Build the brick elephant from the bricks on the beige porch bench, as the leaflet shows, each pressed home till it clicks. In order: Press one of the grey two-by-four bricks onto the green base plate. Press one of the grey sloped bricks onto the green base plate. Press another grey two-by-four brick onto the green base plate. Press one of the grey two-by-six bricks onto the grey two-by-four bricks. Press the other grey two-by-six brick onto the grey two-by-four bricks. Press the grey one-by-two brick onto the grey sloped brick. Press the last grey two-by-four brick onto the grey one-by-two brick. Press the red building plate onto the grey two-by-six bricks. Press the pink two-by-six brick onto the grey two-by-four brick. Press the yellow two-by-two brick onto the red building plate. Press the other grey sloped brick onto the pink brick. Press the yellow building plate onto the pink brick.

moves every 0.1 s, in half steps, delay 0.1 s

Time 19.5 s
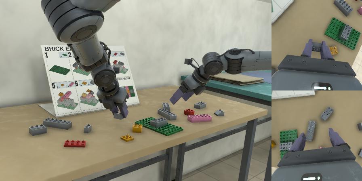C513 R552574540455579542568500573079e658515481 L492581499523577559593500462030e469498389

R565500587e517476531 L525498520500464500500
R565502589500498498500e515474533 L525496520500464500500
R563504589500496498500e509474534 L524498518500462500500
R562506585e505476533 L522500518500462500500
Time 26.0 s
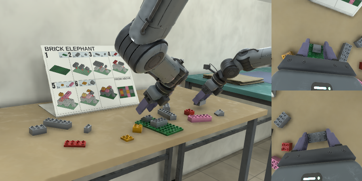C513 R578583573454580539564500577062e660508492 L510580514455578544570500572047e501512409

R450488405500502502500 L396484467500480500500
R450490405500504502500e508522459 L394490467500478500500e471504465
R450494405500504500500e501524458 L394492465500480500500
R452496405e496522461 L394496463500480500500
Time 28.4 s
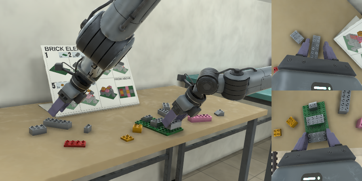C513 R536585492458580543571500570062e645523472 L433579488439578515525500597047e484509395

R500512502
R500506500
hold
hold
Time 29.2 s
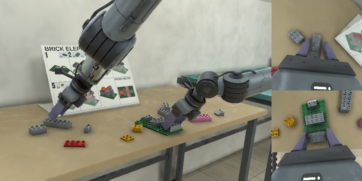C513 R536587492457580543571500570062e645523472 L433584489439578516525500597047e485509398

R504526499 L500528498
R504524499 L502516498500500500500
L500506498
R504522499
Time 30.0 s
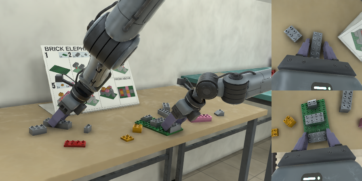C513 R536587492457579543571500570062e645524472 L433589488439577516525500597047e487509399

hold
R500502500498500498517 L500500500500500500460
L500500500500500500460
L500500500500500500460
hold
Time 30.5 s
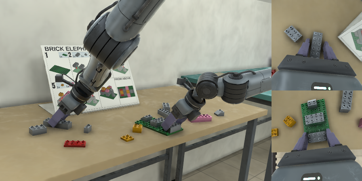C513 R536587492457580543571500570062e645523472 L433589489439577516525500597047e487509399

hold
L500500500500500500465
R500498500500500500500
hold
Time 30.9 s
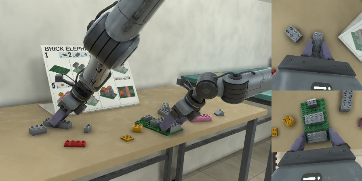C513 R536588492458580543571500570079e645524472 L433589488439577516525500597030e487509399

R500492500 L502492500
R500476500 L506476501
R500460510500502500500 L524468502500504500500
R504448527500504500500e511494510 L554470504500510500500
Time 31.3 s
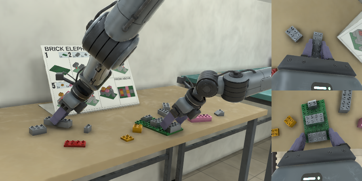C513 R536584492458580543571500570079e646523474 L434585489439577516525500597030e485510396

R512452551500508500500e515492508 L580476504500514500500
R520468576502512500500e517492505 L596480507500514500500
R522478594502516502500e514496500 L600484508500516500500
R521484600502516502500e509500495 L602484510500516500500
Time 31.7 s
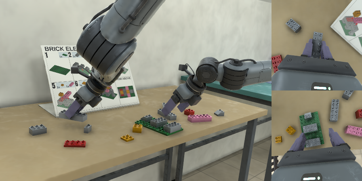C513 R539575505461580546576500565079e649521475 L452580490441577523535499594030e485512390

R521488600502516500500e501502494 L602488508498516500500
R521492598502516500500 L604490508498518500500
R521492596502516502500 L604490508500518500500
R520494590502516502500 L604492508500516500500
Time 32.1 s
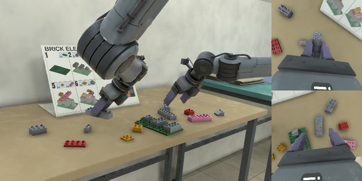C513 R544573527466579552584500555079e648522474 L475577491444577530547500588030e486513389

R519496576502512500500 L604494508500516500500
R513496561502510500500e484504501 L604496510500518500500
R509498544500508500500e486504500 L604496508500518500500
R504498525 L604500506500516500500
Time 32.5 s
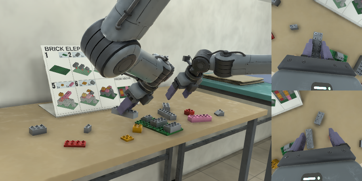C513 R547572542470578555588500548079e646522475 L495576493448577536557500582030e487512393

R504500513500502500500 L602502508500516498500
L598504507500516500500
L582508505500514500500
L562510506500510500500e529508519
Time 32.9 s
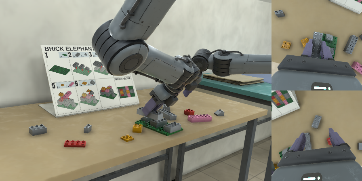C513 R548572546471578555589500546079e645523475 L517576494453577543567500575030e492512400

R498498500 L542512505500508498500e525508510
L524512502
L508508499500502500500
hold
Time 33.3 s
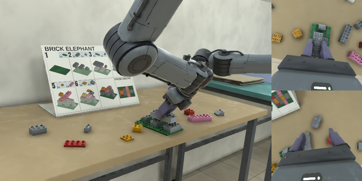C513 R548571545471578555589500546079e645522475 L528579495455577545571499570030e496513403

hold
hold
L500508500
L500514500
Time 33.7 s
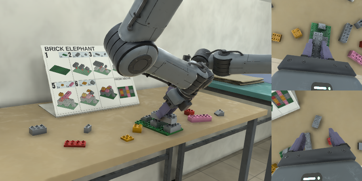C513 R548571545471578555589500546079e645522475 L528579495456577545571500570030e497513403

L500514500
L500510500
hold
hold
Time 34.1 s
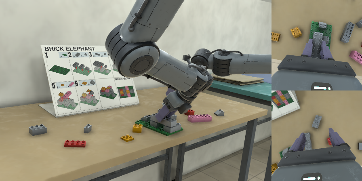C513 R548571545471578555589500546079e645522475 L528581495456577545571499570030e497514403

hold
L500510500
L500516498
L500522498
L501526496
L501524496498500500500
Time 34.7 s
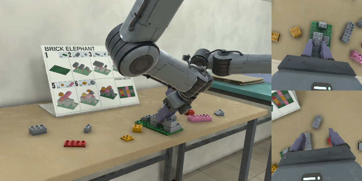C513 R547571545471578555589500546079e645522475 L528582495455577546571499570030e498514403

L501524496
hold
L501522496
L500514498
L500506500
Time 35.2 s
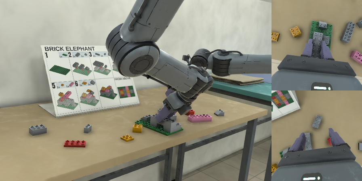C513 R547571546471578555589500546079e645522475 L528582495455577546571500570030e498514403

L500504500
hold
hold
R500500500500500500468 L500502500498500500518
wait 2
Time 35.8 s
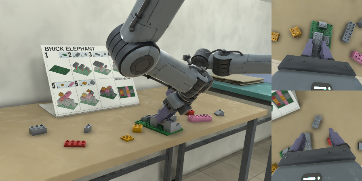C513 R548571545471578555589500546079e645522475 L528582495455577545571500571030e498514404

hold
hold
hold
hold
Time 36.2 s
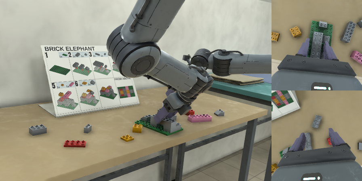C513 R548571545471578555589500546079e645522475 L528582495455577545571500571048e498514403

hold
hold
hold
R495502495 L500492500
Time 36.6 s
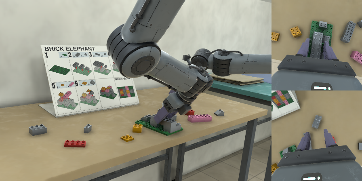C513 R548571545471578555589500546047e645522475 L528582495455577545571500571048e498514403

R484506485 L500474500
R470512475 L488458498500504500500
R457518465 L468452495500514500500
R457524463e471504506 L443462489500522500500
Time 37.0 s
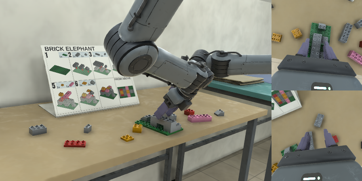C513 R543573542471578555589500546047e641522477 L526576495457577546573500568048e493512400

R465526468e473506502 L426478484500532500500
R477522480e480504501 L418492481500536500500
R489516490e488502498 L418496483500538500500
R496510497 L417498485500538500500
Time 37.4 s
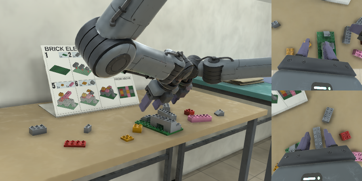C513 R537578536471578555589500546047e637523477 L512572492467578554585500552048e483512387

L416502483500538500500
L416504483500538498500
L416506483500538498500
L416508483500538500500
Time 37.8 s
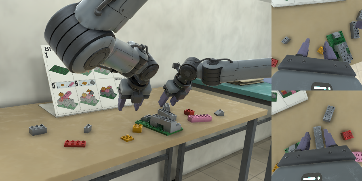C513 R536579536471578555589500546047e636523477 L492572488486578562598500522048e471504371

L418510483500538500500
L420512483500538500500
L426514482498534500500
L436516484498530498500
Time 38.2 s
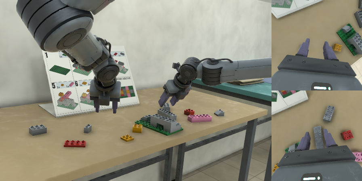C513 R536579536471578555589500546047e636523477 L474574484504578563600501493048e464496368

L449518488500524498500
L465518492500516500500
L483516495500508500500
L494510499500504500500
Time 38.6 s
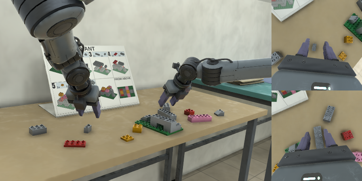C513 R536579536471578555589500546047e636523477 L464578482513578561598500479048e462494370

hold
hold
hold
R502510500
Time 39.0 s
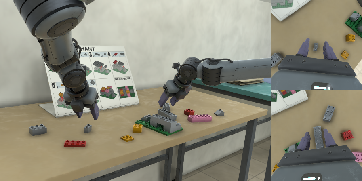C513 R536579536471578555589500546047e636523477 L463579482515578561597500477048e462494371

R502522500
R502528500
R500528500
R500520500
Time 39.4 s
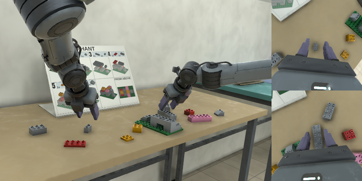C513 R537584536471578555589500546047e636523477 L463579482515578561597500477048e462494371

R500512500
hold
hold
hold
R500500500502500500460
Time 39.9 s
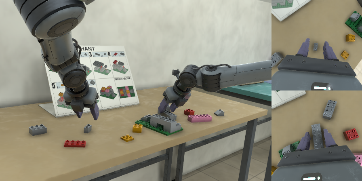C513 R537586536471578555589500546047e635524477 L463579482515578561597500477048e462494371

R500500500502500500460
R502500500500500500460
R502500500500500500460
R500500500500500500468
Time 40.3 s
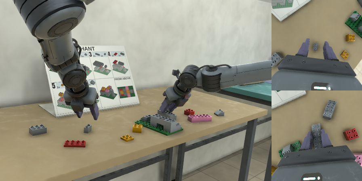C513 R537586536471578556589500546030e636524477 L463579482515578561597500477048e462494371

hold
R500492500
R500478498
R498464486500496500500
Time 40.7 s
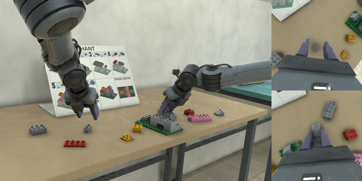C513 R537585536471578556589500546030e636524477 L463579482515578561597500477048e462494371

R497456465500490500500
R495456443500486500500e527498494
R495460426500482500500
R493464416498478500500
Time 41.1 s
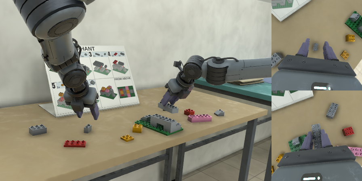C513 R536574524465578553584500555030e642523477 L463579482515578561597500477048e462494371

R493468414500478500500
R491480414500478500500
R493494418500478500500e512496500
R493512438500484500500
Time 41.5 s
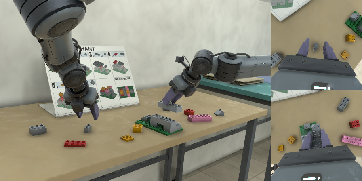C513 R534570506457578546573500568030e647521478 L463579482515578561597500477048e462494371

R497532467500492500500
R499534492
R500524500 L500500502
R500510500
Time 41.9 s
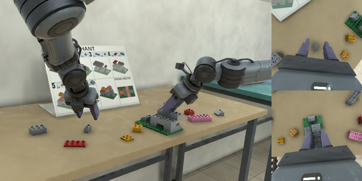C513 R534576501456578545571500571030e647521477 L463579482515578561597500477048e462494371

R500504500
hold
hold
hold
R498506500
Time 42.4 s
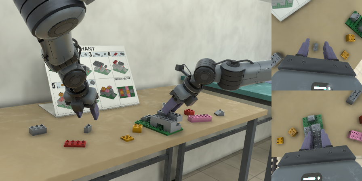C513 R534576501456578545571500571030e646521477 L463579482515578561597500477048e462494371

R496512497
R496512497
R498510500
hold
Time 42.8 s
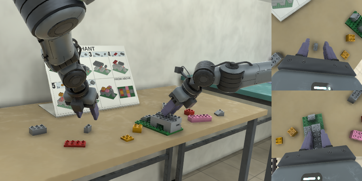C513 R533578501456578545571500571030e646522476 L463579482515578561597500477048e462494371

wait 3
R502502500
hold
hold
R502502500498498498510
R502502500498498498509
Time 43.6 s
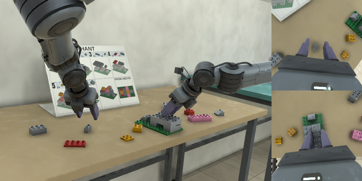C513 R533579501456578544570500571030e646522476 L463579482515578561597500477048e462494371

R502502500500500500500
hold
hold
hold
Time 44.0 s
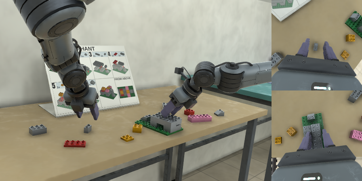C513 R533579501456578544570500571039e646522476 L463579482515578561597500477048e462494371

R498496500
R498486500
R498482500
R500490502502502500500
hold
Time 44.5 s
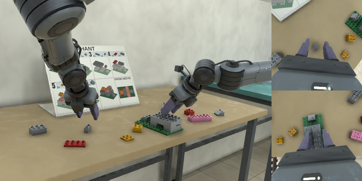C513 R533576501456578544571500571039e646521477 L463579482515578561597500477048e462494371

hold
hold
R500500500500500500473 L502516500500500500484
R500502500 L502530500
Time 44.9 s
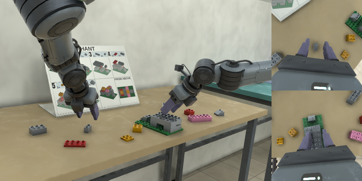C513 R533576501456578545571500570039e646521477 L463579482514578561597500477048e463494372

R500506500 L502540500
R500510498498498500500 L502540500
R502516498e502504488 L500528500
R504520499e500504488 L500516500
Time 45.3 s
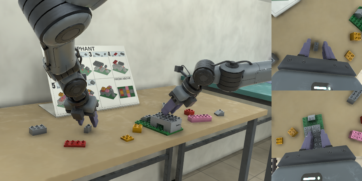C513 R533578501456578544571500571015e646522476 L464587482515578561597500477032e465497374

R504526499 L500506500
R505532497
R507530497
R507532497
